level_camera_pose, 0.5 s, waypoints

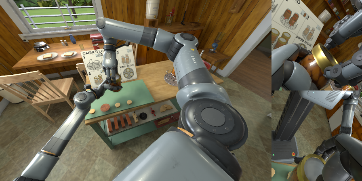R -123 326 424, 0 100 -1, -9 -1 -100, 64, tips 16 6 124, 27 87 125, 6 86 124, -14 43 56. L -102 382 426, 97 12 19, 19 -4 -98, 47, tips 16 -15 124, 27 -81 125, 6 -75 124, -16 -81 121. Base. Head -37 46. Camera 563, 0 72 69, 100 0 0
R469581356500600499491499400064t500500500i500500500m500500500r500500500 L475596357597512519519496402047t500500500i500500500m500500500r500500500 B500500500 E500500

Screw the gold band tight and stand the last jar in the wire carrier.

R469581356500600498412499453049t503533495i499484499m500485498 L475596356598512519519495402031t502482498i500507500m500509497r500507499 E502500
